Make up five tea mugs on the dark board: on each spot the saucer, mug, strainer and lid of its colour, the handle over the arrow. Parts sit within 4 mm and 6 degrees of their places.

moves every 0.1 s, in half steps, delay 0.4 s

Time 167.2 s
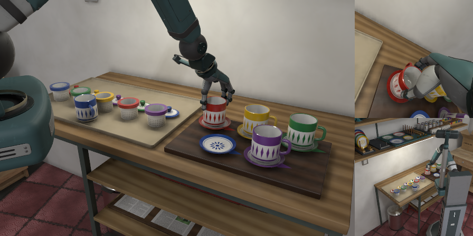C526 R528594479496600505583500556071t515504624i521590625m504590625e465474421

Rt501477484
Rt498486489i500512490
Rt500494494
Rt500498497
hold
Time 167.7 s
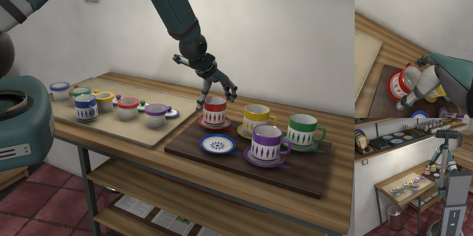C526 R528594479496600505583500556096t516474616i521622614m504623614e465474421

hold
R500494500
R500480500
R500464500499502504500
R498450499497506510500
R496452499497510516500
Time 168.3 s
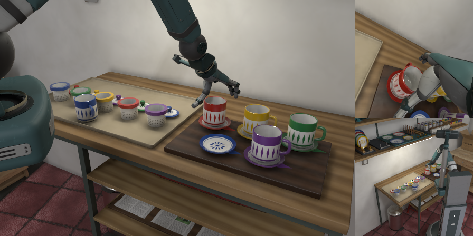C526 R528594479496600505583500556096t516464606i521630607m504630608e465473421

R496466499495516524500
R496480501491520529500
R496484501490522531500
R494486500489522528500
R494486500489522528500
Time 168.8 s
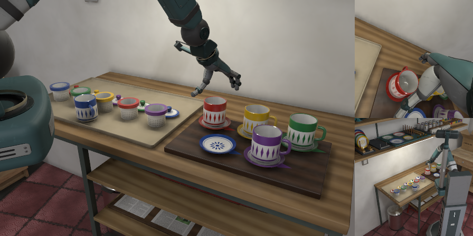C526 R527584479488599504585508552096t516464606i521630607m504630608e462468418

R496486501487524527500
R497486501487524527500
R497488501486524525500
R497488501486522525500
R497490501485520521500
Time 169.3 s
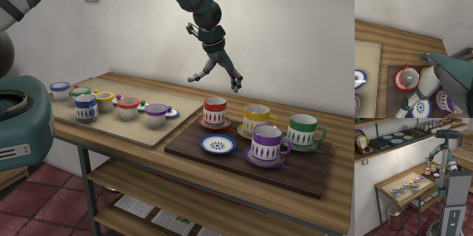C526 R524580479463593500588535532096t516464606i521630607m504630608e464471420

R499492502488518517500
R499494502492512512500
R500498500496506507500
R500500500497502503500
R500500500499502502500
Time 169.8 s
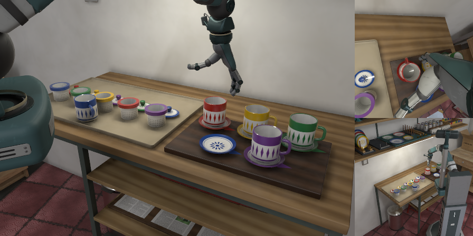C526 R523576479444583499582556508096t516464606i521630607m504630608e468478423

hold
hold
hold
Rt503505506i504500501m501497504
Rt504512510
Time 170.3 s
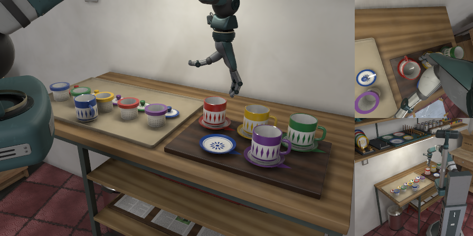C526 R523576479440580499580560502096t516464606i521630607m504630608e469480424

Rt504511510m501497504
Rt503511508i501501500m500497504
Rt499520509i500502499m500497504
Rt495521508i500502499
Rt494521507i500502499m500500502
Rt499521505i500502499m500502500
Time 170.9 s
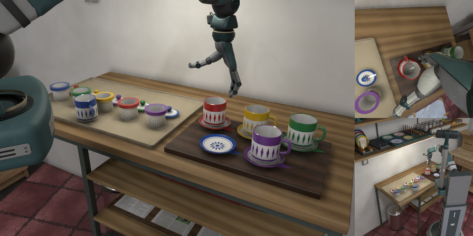C526 R523576479440580499580560502096t520474616i525630608m505627612e469480424

Rt501521504i500502499m500503500
Rt500519503i500502499m500503500
Rt497512501i500502499m500503500
Rt496507500i500502498m500503499
R500502500t497506500i500503498m500504499
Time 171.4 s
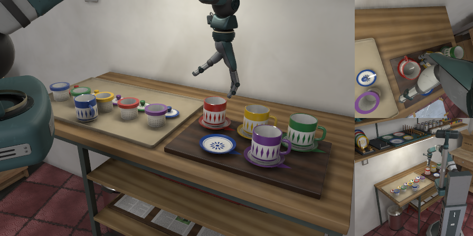C526 R523576479440580499580560502096t516502626i525633606m504626616e469480424

R500512500t498503500
R500526500t499501500m500503499
R500548500i501502498m500503499
R500564500m500503499
R496568499m500503499
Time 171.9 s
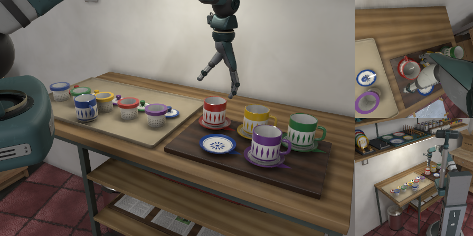C526 R523576479440580499580560502096t512519628i525637603m504632615e469480425

R494560500m500503499
R496538501m500503499
R498520499m500503499
Rm500503499
R499504497m500503499
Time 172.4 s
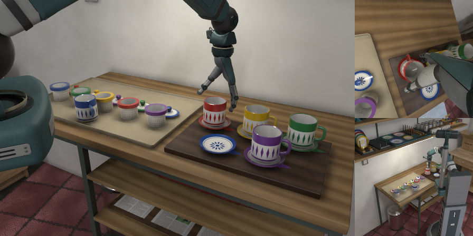C526 R522590479440580499580560502096t512519628i526640601m504636614e472487427

R498502499500498500500m500503499
Rm500503498
R500500500500500500500t500499500m500504498
Rm500504497
Rt505496500i499497504m500491506
